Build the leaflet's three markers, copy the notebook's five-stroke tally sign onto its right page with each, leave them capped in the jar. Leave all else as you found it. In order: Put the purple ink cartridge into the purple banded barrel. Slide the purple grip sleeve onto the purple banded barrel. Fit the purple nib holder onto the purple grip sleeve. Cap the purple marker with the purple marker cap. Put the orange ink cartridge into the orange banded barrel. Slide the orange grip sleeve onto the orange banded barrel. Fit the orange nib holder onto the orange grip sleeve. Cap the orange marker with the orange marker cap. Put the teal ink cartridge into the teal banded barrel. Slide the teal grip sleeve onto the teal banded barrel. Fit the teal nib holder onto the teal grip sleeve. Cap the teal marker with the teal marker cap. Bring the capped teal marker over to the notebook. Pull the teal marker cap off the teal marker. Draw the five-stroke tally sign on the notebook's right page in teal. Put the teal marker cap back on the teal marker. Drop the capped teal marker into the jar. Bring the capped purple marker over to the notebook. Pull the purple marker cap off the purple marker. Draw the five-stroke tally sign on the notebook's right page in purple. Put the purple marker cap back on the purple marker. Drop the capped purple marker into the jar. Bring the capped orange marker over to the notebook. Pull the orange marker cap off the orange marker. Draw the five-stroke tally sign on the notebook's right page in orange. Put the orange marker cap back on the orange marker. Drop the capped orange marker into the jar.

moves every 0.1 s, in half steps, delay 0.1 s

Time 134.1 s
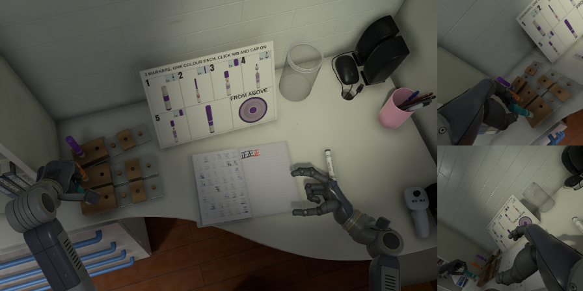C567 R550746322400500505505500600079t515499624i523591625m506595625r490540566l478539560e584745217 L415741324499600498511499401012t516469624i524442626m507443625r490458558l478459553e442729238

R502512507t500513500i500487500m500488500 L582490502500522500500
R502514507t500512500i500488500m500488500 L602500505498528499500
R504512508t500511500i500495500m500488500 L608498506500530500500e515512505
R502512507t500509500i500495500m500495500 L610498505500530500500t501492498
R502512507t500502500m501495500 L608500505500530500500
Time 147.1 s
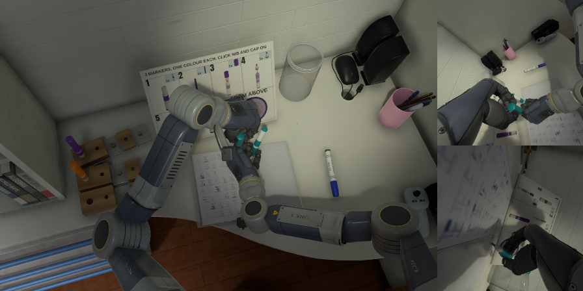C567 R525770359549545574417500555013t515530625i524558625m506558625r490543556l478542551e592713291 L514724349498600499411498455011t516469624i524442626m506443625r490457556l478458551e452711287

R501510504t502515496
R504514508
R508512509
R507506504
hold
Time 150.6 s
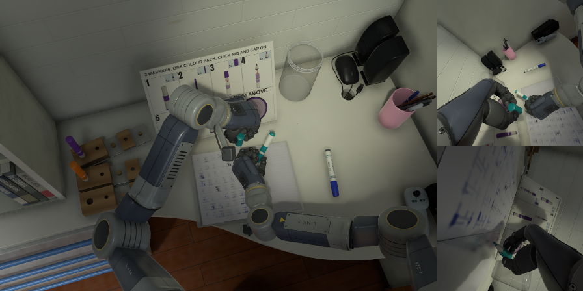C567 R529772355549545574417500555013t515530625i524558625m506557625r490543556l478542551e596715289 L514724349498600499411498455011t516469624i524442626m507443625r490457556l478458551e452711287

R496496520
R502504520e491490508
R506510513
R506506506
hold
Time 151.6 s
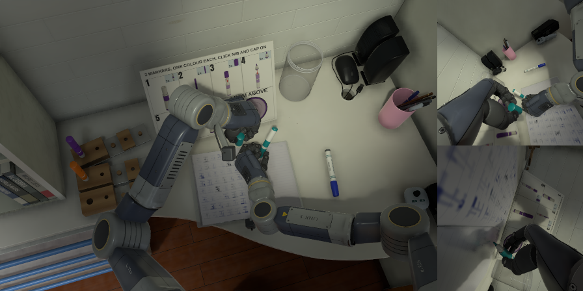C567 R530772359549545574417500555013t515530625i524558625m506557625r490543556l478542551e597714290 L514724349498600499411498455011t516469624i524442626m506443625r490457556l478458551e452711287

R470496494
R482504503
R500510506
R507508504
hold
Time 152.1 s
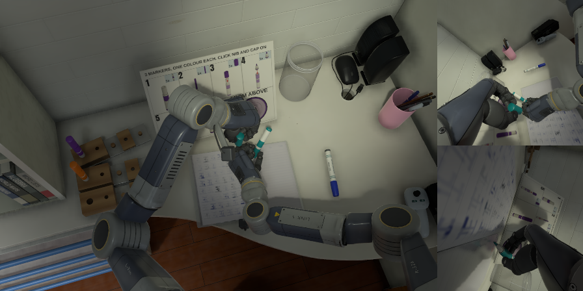C567 R527773359549545574417500555013t515530625i524558625m506557625r490543556l478542551e592714290 L514724349498600499411498455011t515468624i524442626m506443626r490457556l478458551e452711287

R505498491
R503498484
R504498482
R504498480
R499492483
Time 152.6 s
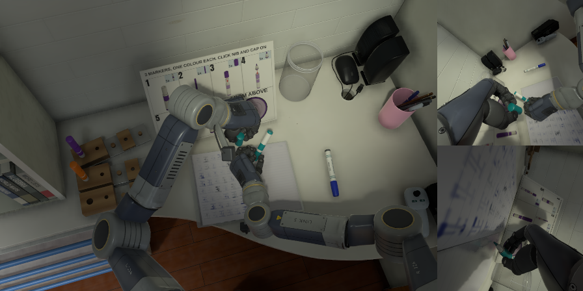C567 R527773356549545574417500555013t515530625i524558625m506557625r490543556l478542551e594715290 L514724349498600499411498455011t515468624i524442626m506443626r490457556l478458551e452711287

R494486485
R491488491
R491496497
R496504505
R506510508
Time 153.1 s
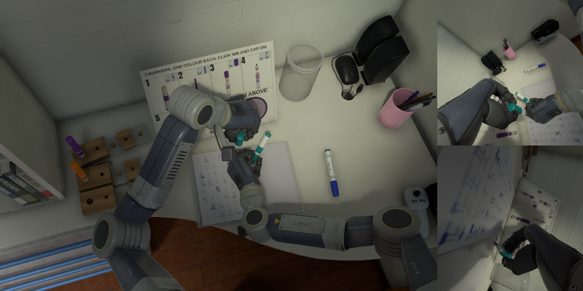C567 R525772354549545574417500555013t515530625i524558625m506557625r490543556l478542551e593715290 L514724349498600499411498455011t515468624i524442626m506443626r490457556l478458551e452711287

R507508504
R506502500
R511498499e507494504
R516498501
R518498502
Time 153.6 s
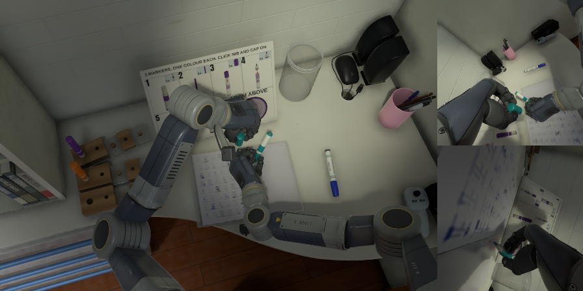C567 R528773356549545574417500555013t515530625i524558625m506557625r490543556l478542551e594715290 L514724349498600499411498455011t515468624i524442626m506443626r490457556l478458551e452711287

R521500501
R523500501
R519498500
R508490494
R499486489 Lt503488497
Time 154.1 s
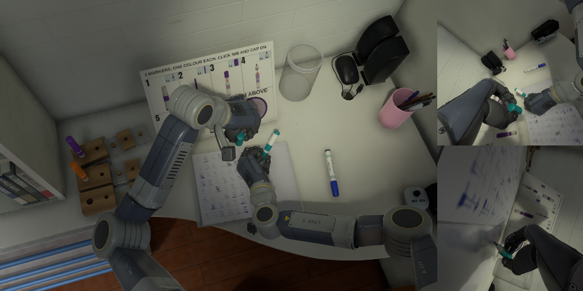C567 R532773356549545574417500555013t515530625i524558625m506557625r490543556l478542551e598715290 L514724349498600499411498455011t515468624i524442626m506443626r490457556l478458551e452711287

Rt501516495m500494497
R499496496500500500500
hold
R501498498
hold
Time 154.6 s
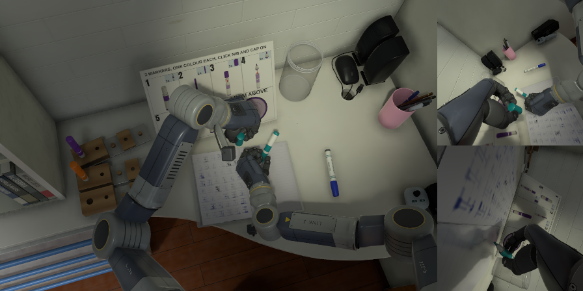C567 R531771355549545574417500555013t515530624i524559625m507558625r490543556l478542551e599715290 L514724349498600499411498455011t516468624i524442626m506443626r490457556l478458551e452711287

hold
Lt501487496i498510496m500504498
Li498511496
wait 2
R502498494489500507500 Lt502487496
R503496492478500516500
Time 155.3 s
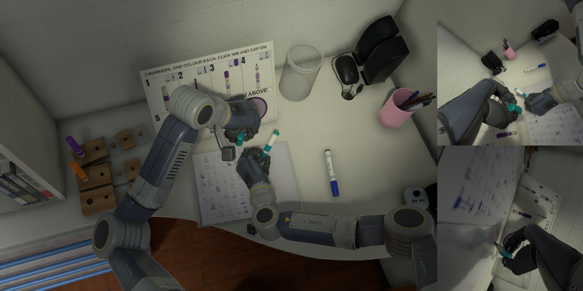C567 R531771355549545574417500555013t515530624i524559625m507558625r490543556l478542551e599715290 L514724349498600499411498455010t515468624i525443626m506443625r490457556l478458551e452711287

R503494492473500518500
R503498492473500518500e526488504
R503500492473500518500e526486504
R502500494473500518500
R503500492473500518500
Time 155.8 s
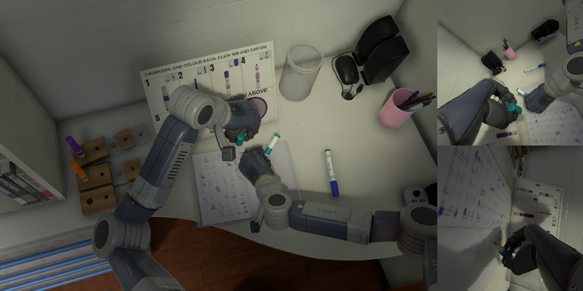C567 R531772353539571559417500555013t515530624i524559625m507558625r490543556l478542551e607712290 L514724349498600499411498455010t515468624i525443626m506443625r490457556l478458551e452711287

R503502492473500518500
R502504494473500518500
R504504495473500518500
R504506493473500518500
R503506492473500518500e515484505
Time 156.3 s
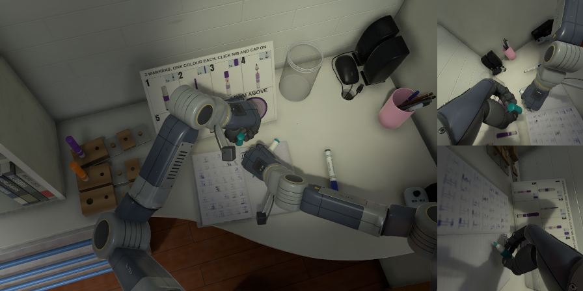C567 R531774351527588540417500555013t515531624i524559625m507558625r490543556l478542551e612711290 L514724349498600499411498455010t515468624i525443626m506443625r490457556l478458551e452711287

R504506495473500518500
R504508495475500519500
R503504497478500516500
R504500501481500513500
R503498503481500513500
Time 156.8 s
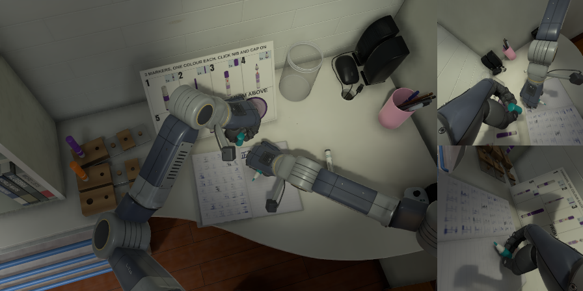C567 R531777349511598518416500555013t515531624i524559625m507558625r490543556l478542551e615708291 L514724349498600499411498455010t515468624i525443626m506443625r490457556l478458551e452711287

R504498501481500513500
R504498501481500513500
R504498501481500513500
R502498501481500513500 Lt503487496
R503500499481500513500
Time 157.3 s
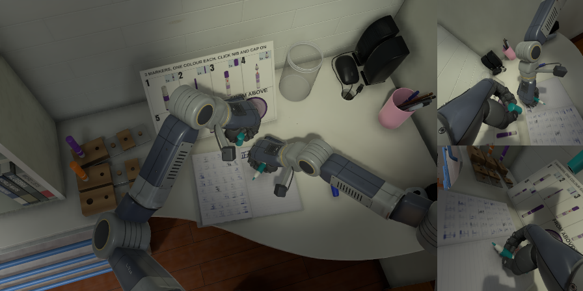C567 R531776350500600500416500555013t515530624i524559625m507558624r490543556l478542551e615708291 L514724349498600499411498455010t515468624i525443626m506443625r490457556l478458551e452711287

R503500499481500513500
R504500501481500513500
R504500501483500513500
R504500501484500511500i499494498m499493497
R503498499489500507500 Lt502486496i497512496
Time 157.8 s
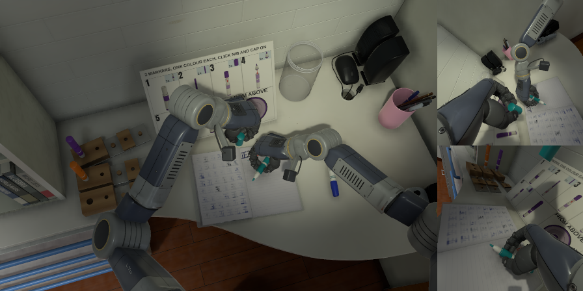C567 R532777350488598482416500555012t515531624i523558625m507558624r490543556l478542551e612711290 L514724349498600499411498455010t516468624i525443626m506443625r490457556l478458551e452711287

R501498498
hold
hold
hold
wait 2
R501500496506500496500
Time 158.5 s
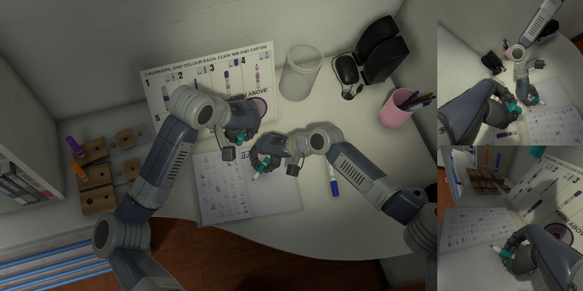C567 R532777350485596478416500555012t515531624i523558625m507558625r490543556l478542551e611712290 L514724349498600499411498455010t515468624i524443626m506443625r490457556l478458551e452711287

R499504496511500491500e507492504
R497504495513500492500
R498504493513500492500t501511497i499496499m499494498
Rt500504499i500499499m500498499
R501500496503500499500t500499500i500501500m500501500
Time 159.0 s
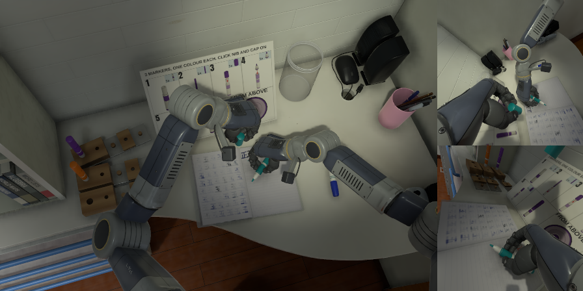C567 R531778349491599487416500555012t515531624i523558625m506558625r490543556l478542551e613710290 L514724349498600499411498455010t515468624i524443626m506443625r490457556l478458551e452711287

Rt500498500i500502500m500502500
R501498498t500497500i500503500m500503500
R501498498t500497500i500504500m500503500
Rt500498500i500504500m500505500r500499501l500499501
Rt500500499i500503500r500498504l500499504
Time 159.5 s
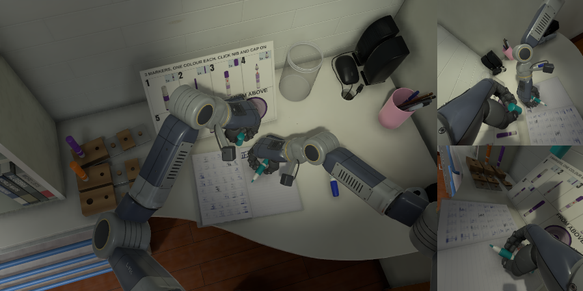C567 R531778349492599488416500555019t515528624i523562625m506561625r490543556l478542551e613710290 L514724349498600499411498455010t515468624i524443626m506443625r490457556l478458551e452711287

Rt500501500i500502500m500503500r500499503l500499503
R501502498r500499507l501499506
R501506496t500504500i500497500m500496500r500499507l501499505
Rt500505500
Rt500505500m500495500
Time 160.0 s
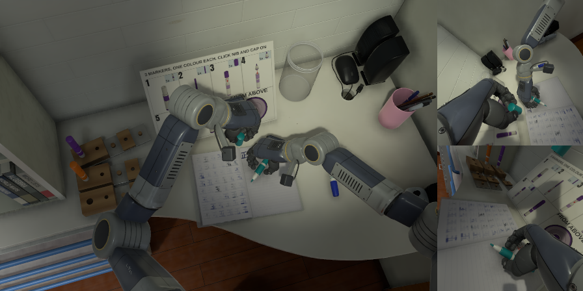C567 R531779349492599487416500555021t515528624i523564625m506565625r490540564l479539558e613711290 L514724349498600499411498455010t515468624i524443626m506443625r490457556l478458551e452711287

R501498498t500504500i500496500m500495500
Rt500501500i500501500m500499500
Rt500506498i500498499m500498498r500500499
Rt501512496i499496498m499496497r500500497l500500497
Rt501514495i499494498m499494497l501500497
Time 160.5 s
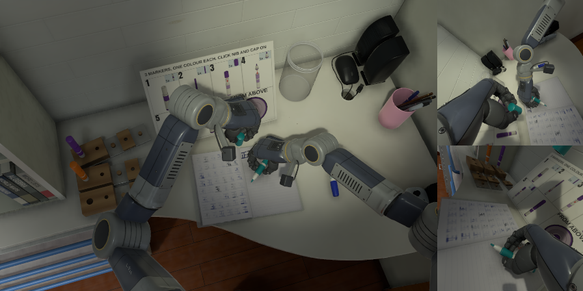C567 R531779349492599488416500555016t515531625i524562625m507561625r490540566l479539559e613711290 L514724349498600499411498455010t515468624i524443626m506443625r490457556l478458551e452711287

Rr500500497
Rt501512496i499494498m500493497r500500497l501501498
Rl500500498
Rr500500497l500500498
Rr500500497l500500498
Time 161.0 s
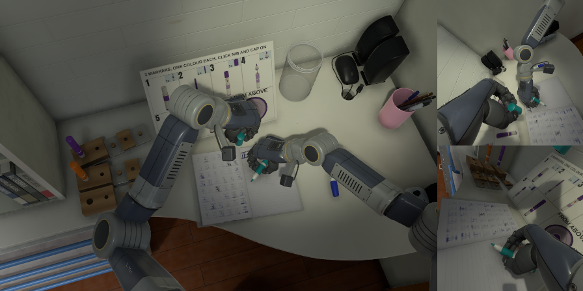C567 R531779349492599488416500555013t515533624i523562625m506561625r490540561l479540555e613711290 L514724349498600499411498455010t515468624i524443626m506443625r490457556l478458551e452711287

hold
Rr500501497l500501498
hold
hold
R501492498r500501499l500501499
R501484498503500499500
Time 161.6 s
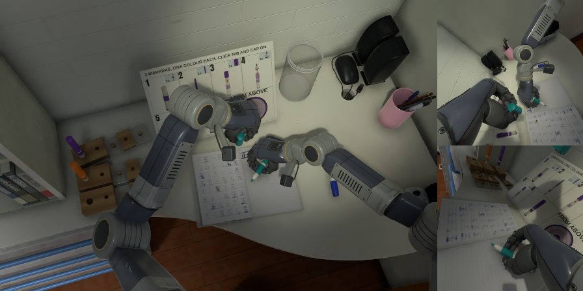C567 R531779349492599488416500555013t515533624i523562625m506561625r490541557l478541552e613711290 L514724349498600499411498455010t515468624i524443626m506443625r490457556l478458551e452711287

R497482501513500492500
R493484502525500483500r499501499
R491486503530500480500e501468517
R491486503532500481500e496468518
R491488503530500480500
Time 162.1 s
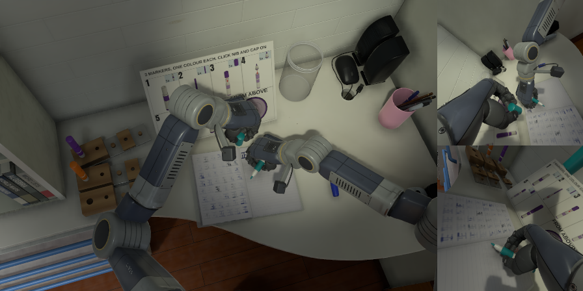C567 R530775351502600503417500555013t515533624i523562625m506561625r490542556l478542551e614706293 L514724349498600499411498455010t515468624i524443626m506443625r490457556l478458551e452711287

R491488503530500480500
R492490506532500479500
R490490505532500479500
R491492503530500479500
R492492506530500479500
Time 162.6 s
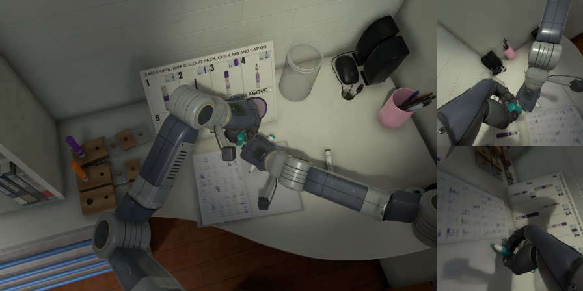C567 R528772354520593531417500555013t515533624i523562625m506561625r489542556l478542551e610703295 L514724349498600499411498455010t515468624i524443626m506443625r490457556l478458551e452711287

R492492506532500481500
R492494506532500481500e470504502
R492496506530500479500
R493496508530500479500
R492498506532498481500t500511497r500501500
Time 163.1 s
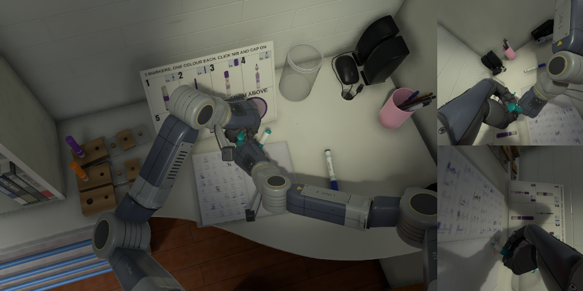C567 R526770357537575555417500555013t515533624i523562625m506561625r489542556l478542551e602705295 L514724349498600499411498455010t515468624i524443626m506443625r490457556l478458551e452711287

R494498504529500482500
R497498501519500487500
hold
hold
hold
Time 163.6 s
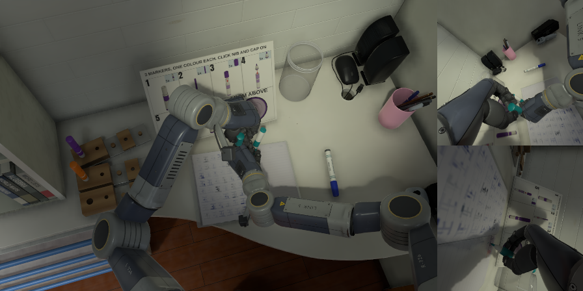C567 R525769358545557569416500555014t515533624i523561624m506561625r490543556l478542551e595707295 L514724349498600499411498455010t515468624i524443626m506443625r490457556l478458551e452711287

hold
R501498498
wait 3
R501504498
R501510498
R504512501499500502500
